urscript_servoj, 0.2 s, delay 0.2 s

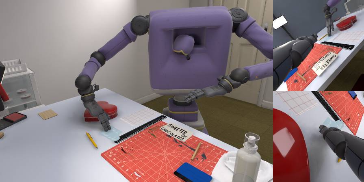R joints 9 57 -12 89 71 -71 -51, 387 -475 761, -18 -26 -95, 57 76 -31, 25, tips 51 88 63, 26 129 86, 7 129 86. L joints 48 41 -74 111 67 -30 -5, 387 23 844, -3 -38 -92, -41 85 -34, 26, tips 51 -88 63, 26 -130 85, 7 -130 85. Torso joints 329. Camera 1192 -171 1231, -93 -11 -36, -10 99 -5
servoj([0.1592, 0.9954, -0.2013, 1.5616, 1.2338, -1.2305, -0.8816]) # right
rq_move(178) # right
set_thumb([0.051, 0.088, 0.063]) # right
set_index([0.026, 0.129, 0.086]) # right
set_middle([0.007, 0.129, 0.086]) # right
servoj([0.8449, 0.7153, -1.2849, 1.9433, 1.1639, -0.5249, -0.0918]) # left
rq_move(174) # left
set_thumb([0.051, -0.088, 0.063]) # left
set_index([0.026, -0.130, 0.085]) # left
set_middle([0.007, -0.130, 0.085]) # left
set_torso([0.329])

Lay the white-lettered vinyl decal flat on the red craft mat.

servoj([0.3441, 0.8737, -0.3350, 1.5345, 1.0994, -1.3074, -0.7776]) # right
rq_move(186) # right
set_index([0.026, 0.127, 0.088]) # right
set_middle([0.007, 0.126, 0.088]) # right
servoj([0.8454, 0.7150, -1.2845, 1.9438, 1.1638, -0.5257, -0.0909]) # left
rq_move(175) # left
set_index([0.026, -0.129, 0.084]) # left
set_middle([0.007, -0.129, 0.086]) # left
